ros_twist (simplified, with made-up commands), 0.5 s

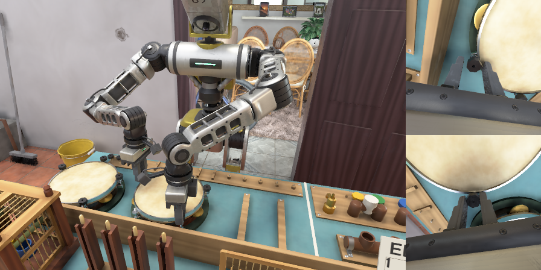R 403 -144 878, 0 0 -100, 99 -13 0, 22. L 534 37 880, 0 0 -100, -99 -16 0, 33. Base. Camera 998 214 1398, -85 -21 -48, -25 97 0

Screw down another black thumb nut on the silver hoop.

right_twist: {linear: {x: 0.000, y: 0.000, z: 0.000}, angular: {x: 0.00, y: 0.00, z: -0.01}}
right_gripper: {position: 0.037}
left_twist: {linear: {x: 0.000, y: -0.001, z: 0.000}, angular: {x: 0.00, y: 0.00, z: 0.02}}
left_gripper: {position: 0.004}
cmd_vel: {linear: {x: 0.000, y: 0.000}, angular: {z: 0.000}}
